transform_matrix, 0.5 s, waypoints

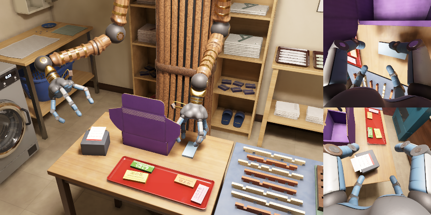R 591 -310 224, 24 74 -63, 76 -54 -35, 139, tips 0 -79 179, 78 0 179, 0 79 179, -79 0 179. L 438 213 93, 42 0 -91, -63 -72 -29, 99, tips 0 59 179, 59 0 179, 0 -59 179, -59 0 179. Base. Camera 1562 538 1026, -78 -32 -54, -38 92 0
right matrix: 0.602 0.762 0.237 0.591 0.395 -0.543 0.741 -0.310 0.693 -0.352 -0.628 0.224; gripper: 0.139; thumb: 0.000 -0.079 0.179; index: 0.078 0.000 0.179; middle: 0.000 0.079 0.179; ring: -0.079 0.000 0.179
left matrix: 0.655 -0.630 0.417 0.438 -0.694 -0.720 0.004 0.213 0.298 -0.292 -0.909 0.093; gripper: 0.099; thumb: 0.000 0.059 0.179; index: 0.059 0.000 0.179; middle: 0.000 -0.059 0.179; ring: -0.059 0.000 0.179
base: 0.000 0.000 0.000

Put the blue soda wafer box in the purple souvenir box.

right matrix: 0.602 0.762 0.237 0.591 0.396 -0.543 0.741 -0.310 0.693 -0.352 -0.629 0.224
left matrix: 0.673 -0.610 0.418 0.438 -0.676 -0.736 0.016 0.215 0.298 -0.294 -0.908 0.037; ring: -0.060 0.000 0.179
